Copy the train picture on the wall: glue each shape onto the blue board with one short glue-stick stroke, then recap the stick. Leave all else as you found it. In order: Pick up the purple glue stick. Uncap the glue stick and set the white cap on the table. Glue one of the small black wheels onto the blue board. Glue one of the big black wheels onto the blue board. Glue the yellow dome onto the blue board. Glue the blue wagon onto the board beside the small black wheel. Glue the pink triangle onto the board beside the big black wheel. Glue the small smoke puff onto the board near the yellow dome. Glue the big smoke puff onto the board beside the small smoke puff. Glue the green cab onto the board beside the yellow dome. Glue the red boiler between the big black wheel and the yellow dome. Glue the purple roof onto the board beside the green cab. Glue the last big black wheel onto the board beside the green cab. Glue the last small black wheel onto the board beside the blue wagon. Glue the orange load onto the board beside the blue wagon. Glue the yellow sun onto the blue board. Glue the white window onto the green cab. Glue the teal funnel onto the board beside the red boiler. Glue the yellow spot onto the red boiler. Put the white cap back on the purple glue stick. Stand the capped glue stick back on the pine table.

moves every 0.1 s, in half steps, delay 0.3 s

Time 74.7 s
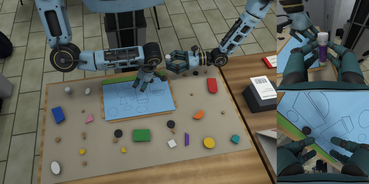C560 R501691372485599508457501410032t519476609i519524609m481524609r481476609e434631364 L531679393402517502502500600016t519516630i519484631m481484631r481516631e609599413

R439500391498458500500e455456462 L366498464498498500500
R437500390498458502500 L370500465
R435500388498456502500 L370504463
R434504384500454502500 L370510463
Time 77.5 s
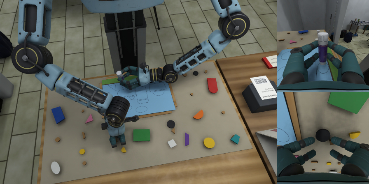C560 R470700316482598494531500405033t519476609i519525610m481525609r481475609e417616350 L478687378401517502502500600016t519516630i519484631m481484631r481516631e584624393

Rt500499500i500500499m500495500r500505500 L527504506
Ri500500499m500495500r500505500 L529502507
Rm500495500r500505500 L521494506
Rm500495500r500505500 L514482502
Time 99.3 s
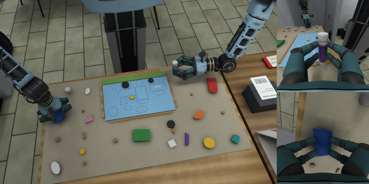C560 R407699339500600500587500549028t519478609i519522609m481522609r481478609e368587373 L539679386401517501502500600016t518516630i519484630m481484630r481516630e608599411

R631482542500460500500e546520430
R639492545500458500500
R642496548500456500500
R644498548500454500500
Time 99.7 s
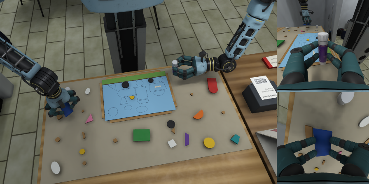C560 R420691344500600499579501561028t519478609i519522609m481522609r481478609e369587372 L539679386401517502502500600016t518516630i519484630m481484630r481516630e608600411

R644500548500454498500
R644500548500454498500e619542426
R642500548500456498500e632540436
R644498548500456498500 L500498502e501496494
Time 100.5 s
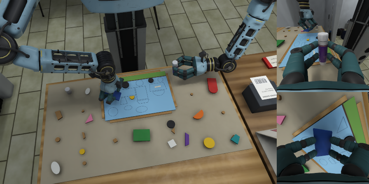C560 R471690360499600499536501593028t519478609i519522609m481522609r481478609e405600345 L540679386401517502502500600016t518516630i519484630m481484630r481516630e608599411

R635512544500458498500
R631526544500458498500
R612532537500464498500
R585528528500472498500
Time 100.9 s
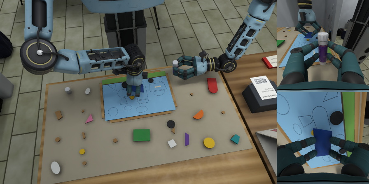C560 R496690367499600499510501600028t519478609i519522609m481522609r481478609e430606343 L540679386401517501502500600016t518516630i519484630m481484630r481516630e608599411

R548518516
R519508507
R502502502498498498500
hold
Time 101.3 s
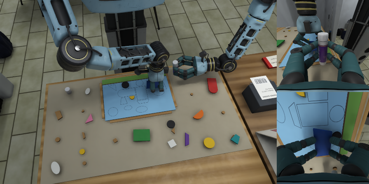C560 R517695374499600500487500599028t519478609i519522609m481522609r481478609e451611350 L540679386401517502502500600016t518516630i519484630m481484630r481516630e608599411

hold
hold
hold
hold
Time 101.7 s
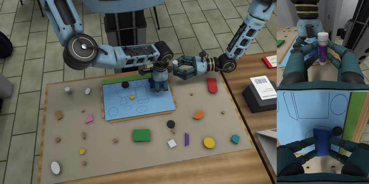C560 R520696375500600500484500599028t519478609i519522609m481522609r481478609e454611351 L540679386401517502502500600016t518516630i519484630m481484630r481516630e608599411

R494500499 L496498501
hold
hold
R498500502
hold
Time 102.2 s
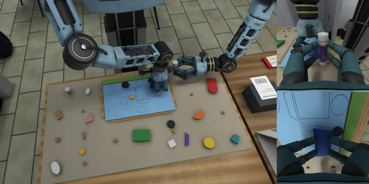C560 R519696375500600499484500599028t519478609i519522609m481522609r481478609e453611351 L540679386401517502502500600016t518516630i519484630m481484630r481516630e608599411

hold
R498508502
R498518502
R498522502 Li499535477m499536476r499463476
R498522502502500498500
R500516502
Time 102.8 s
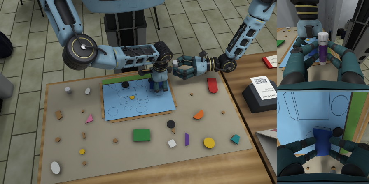C560 R519696375500600499484500599028t519478609i519522609m481522609r481478609e453611351 L539679386401517502502500600016t518516630i519484630m481484630r481516630e608599411

R498514502
R498510502
R498510502498500500500
hold
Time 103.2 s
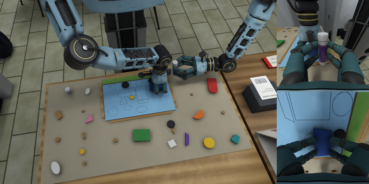C560 R519700375500600500484500599028t519478609i519522609m481522609r481478609e453613352 L539679386401517502502500600016t518516630i519484630m481484630r481516630e608599411

L498500502
hold
hold
hold
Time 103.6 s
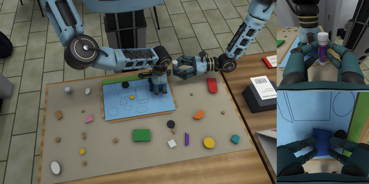C560 R519702375500600500484500599028t519478609i519522609m481522609r481478609e454614353 L539679386401517502502500600016t518516630i519484630m481484630r481516630e608599411

R498504502t500501500i500498499m500498499r500502499
R498502502t500500501i500499500m500499500r500499500
R498500502t500498500i500502500m500502500r500498500
R498496502t500497500i500503500m500503500r500497500
R498486500
R492472497500504500500i500502501e494480485 L496498501
R470454485498522500500m500501501r500499501 L480498499
R442444470496544501500t500500501 L458498497
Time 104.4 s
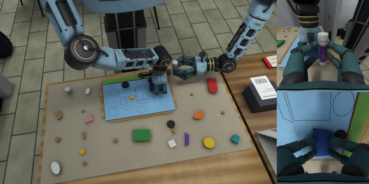C560 R519701375500600500484500599031t519476609i519523609m481523609r481476609e454614353 L539679386401517502502500600016t518516630i519484630m481484630r481516630e608599411

R413448451494568501500 L422496491
R390462439494584501500t500504500i500496500m500496500r500505500 L394496489
R377480431492592501500r500504499 L379496486
R374492429492596501500r500504499 L377496486
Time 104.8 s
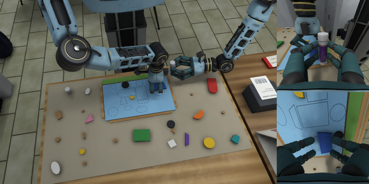C560 R514694371500600498501502600034t519475609i519525610m481525610r481475610e449610348 L535679385401517502502500600016t518516630i519484630m481484630r481516630e608600410

R370498428490600498500t500502499i500497498m500497498r500502498 L375498486
R368500426488604498500t500501500i500499500m500499500r500501500 L370498487
R368500428488602496500r500501500 L370498487
R372500428488598496500e381480531 L373498485
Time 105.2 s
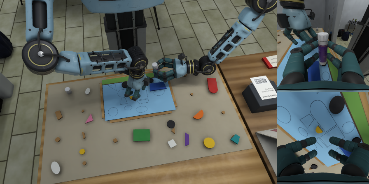C560 R493690359498600494554506584026t519479609i519521609m481521609r481478609e428607343 L514679382401517502502500600016t518516630i519484630m481484630r481516630e604605405

R374502431487596494500e390478539 L377500486
R377504431487594494500e402476543 L379502486500500498500
R377514431487594492500 L377506486
R383524434487590492500 L377510486
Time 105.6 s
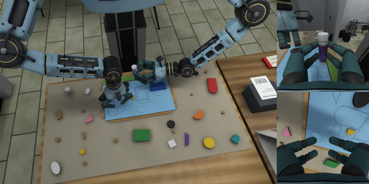C560 R470690346496599489593508537025t519480609i519520609m481520609r481479609e404605347 L492679380401517502502500600016t518516630i519484630m481484630r481516630e597613398

R400530445487576492500 L399514487
R424530459489558494500 L426514492
R457520477492534497500 L462510496
L486504500
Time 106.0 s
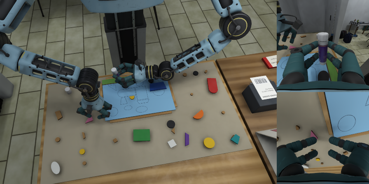C560 R448693333494599485598503480025t519480609i519521609m481521609r481480609e388602356 L470680377401517503503500600016t518516630i519484630m481484630r481516630e584622391

hold
hold
hold
hold
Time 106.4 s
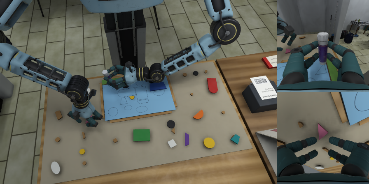C560 R441696329493598482592500460025t519480609i519520609m481521609r481480609e383602360 L463682376402517502502500600016t518516630i519484630m481484630r481516630e577626389

hold
hold
hold
R503498505 L504500501
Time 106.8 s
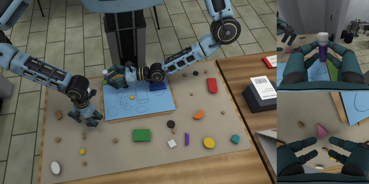C560 R441696329492598482592500461025t519480609i519520609m481521609r481480609e383602360 L463682376402517502502500600016t518516630i519484630m481484630r481516630e577626389

hold
R504498503
hold
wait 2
R500510502 L501512504
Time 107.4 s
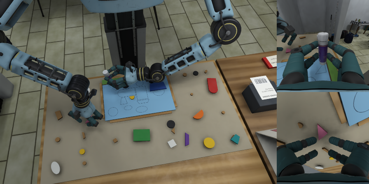C560 R441696329492598482592500461025t519480609i519520609m481521609r481480609e383602360 L463682376402517502502500600016t518516630i519484630m481484630r481516630e577626389

R500520500 L501524504
R500528500 L499532504
R500528500 L500534502
R500522502 L500530502
R502514502500500500500t500505500i500495500m500495500r500505500 L504522503
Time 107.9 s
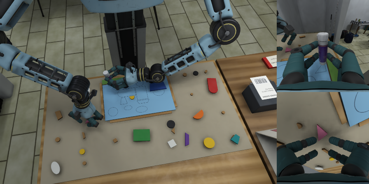C560 R441698329492598482592500461025t519480609i519520609m481521609r481480609e384603359 L464684376402517502502500600016t518516630i519484630m481484630r481516630e576627390

R502506502 L513512504
Rt500505500i500495500m500495500 L523504506
Rt500500499i500499500m500495500r500505501 L523494506
Rt500499500m500495500r500505501 L516482503
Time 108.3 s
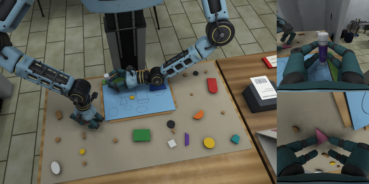C560 R441702329492598482592500461023t519481609i519520609m481520609r481480609e386605359 L463689376402517502502500600016t518516630i519484630m481484630r481516630e573629390

Ri500500499m500495500r500505500 L510472502
Rm500495500r500505500 L512466502
Rm500495500r500505500 L542466505
Rm500495500r500505500 L580466509
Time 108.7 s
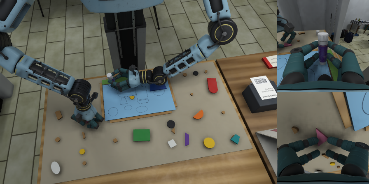C560 R441702329492598483592500461018t519483609i519517610m481514609r481486609e386605359 L467688377402517502502500600016t518516630i519484630m481484630r481516630e576628391

Rm500495500r500505500 L618472511
Rt500501499i500498499m500499498r500501498 L634478514
Rt500502498i500496498m500498497r500501497 L620484511500500502500i499535478m499536476r499463475
L589490511
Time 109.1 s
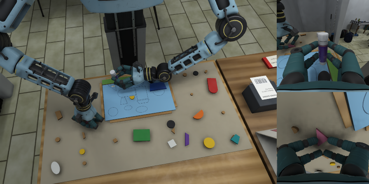C560 R441702329492598483592500461019t519483609i519517609m481508609r481492609e386605359 L473682377402518502502500600016t518516630i519484630m481484630r481516630e583623392

R500498502t500503499r500502498 L550494506
Rt500502500
R500496502
hold
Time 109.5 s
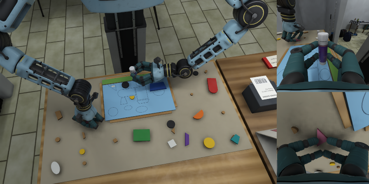C560 R441702329492598483592500461015t519484608i519515608m481507608r481493608e386605359 L494679379402518501501500600016t518516630i519484630m481484630r481516630e596613397

R500496500i500497499
R500494502
R500482502
R503470507500496500500
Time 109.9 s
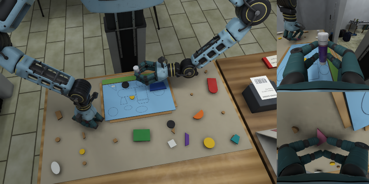C560 R441702329492598483592500461015t519484608i519516608m481506608r481493607e386605359 L497679379402517502502500600016t518516630i519484630m481484630r481516630e597612398

R515454523502482500500
R525446543504464501500e486474498
R544450568506442499500e493478495
R555464588506424499500e501488492
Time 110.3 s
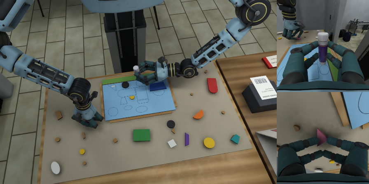C560 R441699329493598482592500461015t519484608i519515609m481506608r481493607e385604360 L497679379402517502502500600016t518516630i519484630m481484630r481516630e597612398

R561480597506416499500
R563490599504416499500
R563498599502414498500
R564502602500414498500
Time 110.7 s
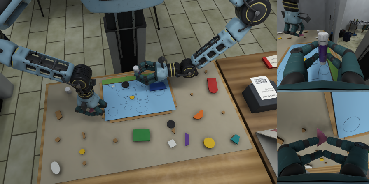C560 R448691339498599484600500491015t519484608i519515609m481506608r481493607e383600359 L497679379402517502502500600016t518516630i519484630m481484630r481516630e597612398

R564512602498414498500
R561520597496418497500e555532476
R550526581497432495500e552528480
R537524561497448495500
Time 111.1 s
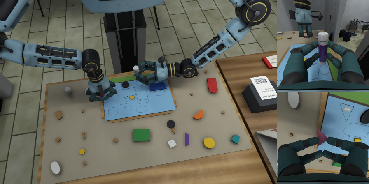C560 R460690357507599486590500543015t519484608i519515609m481506608r481493607e387603357 L497679379402517502502500600016t518516630i519484630m481484630r481516630e597612398

R522516536498470498500
R509508518
R501502506500496500500
hold
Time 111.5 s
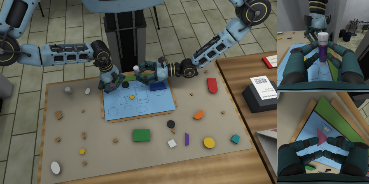C560 R469694371514598488564500577015t519484608i519515609m481506608r481493607e396609353 L497679379402517502502500600016t518516630i519484630m481484630r481516630e597612398

hold
hold
hold
hold
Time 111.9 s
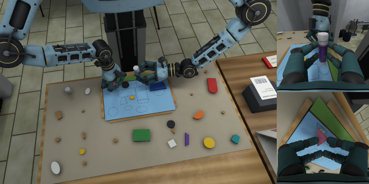C560 R470695374515598489559500581015t519484608i519515609m481506608r481493607e398610353 L497679379402517502502500600016t518516630i519484630m481484630r481516630e597612398

R498500502
hold
R498502502
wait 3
R500508502500492500500
R499518504500484500500
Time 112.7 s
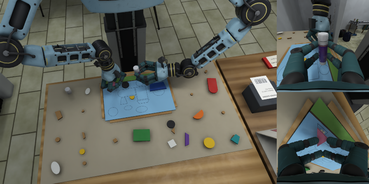C560 R470695373515598489559500581015t519484608i519515609m481506608r481493607e398610353 L497679379402517502502500600016t518516630i519484630m481484630r481516630e597612398

R499522504500484500500
R499522504
R500518502
R500514502
R500510502 L498498502
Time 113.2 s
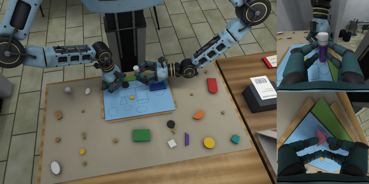C560 R470698374516598490553500585015t519484608i519515609m481506608r481493607e399610353 L497679379402517502502500600016t518516630i519484630m481484630r481516630e597612398

R500510502
hold
hold
hold
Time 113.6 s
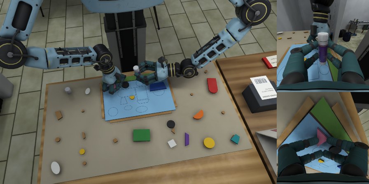C560 R470701374516598490552500585015t519484608i519515609m481506608r481493607e399611353 L497679379402517502502500600016t518516630i519484630m481484630r481516630e597612398

R498502502t500501500i500499500m500499500r500501500 L492500487
R500500502t500500501i500500501m500500501r500500501 L485498469
R500498502500500500500t500498500i500502500m500502500r500498500 L475498445
R498494502t500496500i500504500m500504500r500496500 L467496428
R498484500500502500500t500496500m500504499r500496499 L459498414
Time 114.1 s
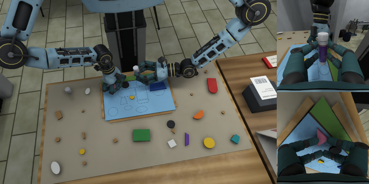C560 R470701374516598490552500585015t519484608i519516608m481506608r481493608e400611353 L496679379402517502502500600016t518516630i519484630m481484630r481516630e597612397

R492472499500506500500t500499500i500501500m500509500r500491500 L457500406
R470456495502528500500t500501501m500508501r500492501 L457504406
R443446489502552502500t500501501m500507501 L458508412
R408452481502584502500 L465512429
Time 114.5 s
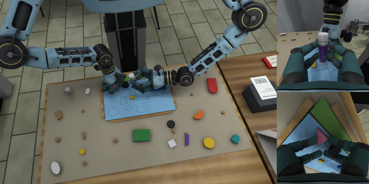C560 R470700374515598491552500585021t519481608i519518609m481509608r481490608e399611353 L491679367401517502502500600016t518516630i519484630m481484630r481516630e591614390

R383470475502608502500 L474512447
R373496471498620502500e404464578 L485508469
R375516473496616501500e426466571
R398530477494596499500 L500502498
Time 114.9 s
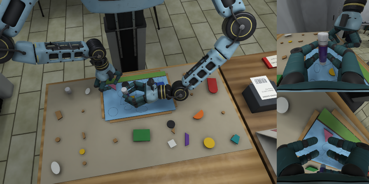C560 R462692372512599488573500568020t519482609i519518609m481517609r481483609e389606357 L484680351401517502502500600016t518516630i519484630m481484630r481516630e581616381

R424532483494572499500
R457522491496542499500
R480510499
hold
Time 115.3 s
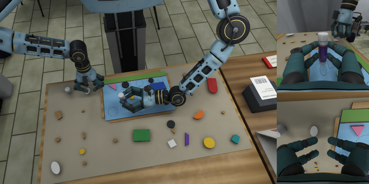C560 R440693367501598482600500506020t519482609i519518609m481518609r481482609e374600370 L482681347402517502502500600016t518516630i519484630m481484630r481516630e577617379

hold
hold
hold
hold
